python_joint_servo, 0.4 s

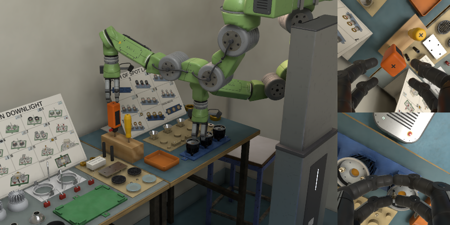R joints -47 -20 52 69 136 126 63, 332 72 74, 0 0 -100, -50 87 0, 0, tips 18 -7 130, 18 6 130, -18 9 132, -18 -10 132. L joints 10 28 51 30 55 -141 -1, 626 293 257, 0 0 -100, -71 71 0, 52, tips 18 34 147, 18 -34 147, -18 -34 146, -18 34 147. Torso joints 800. Base. Camera -807 1560 995, 61 -69 -39, -75 -66 0
right.servo_j([-0.821, -0.357, 0.916, 1.199, 2.369, 2.192, 1.101])
right.gripper.move(0.000)
right.move_thumb(0.018, -0.007, 0.130)
right.move_index(0.018, 0.006, 0.130)
right.move_middle(-0.018, 0.009, 0.132)
right.move_ring(-0.018, -0.010, 0.132)
left.servo_j([0.174, 0.493, 0.897, 0.520, 0.952, -2.454, -0.010])
left.gripper.move(0.052)
left.move_thumb(0.018, 0.034, 0.147)
left.move_index(0.018, -0.034, 0.147)
left.move_middle(-0.018, -0.034, 0.146)
left.move_ring(-0.018, 0.034, 0.147)
torso.move(0.800)
base.move(0.000, 0.000, 0.000)

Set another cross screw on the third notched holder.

right.servo_j([-0.821, -0.350, 0.893, 1.198, 2.385, 2.165, 1.117])
right.move_thumb(0.018, -0.005, 0.129)
right.move_index(0.018, 0.004, 0.129)
right.move_middle(-0.018, 0.003, 0.129)
right.move_ring(-0.018, -0.004, 0.129)
left.move_index(0.018, -0.035, 0.147)
left.move_middle(-0.018, -0.035, 0.147)
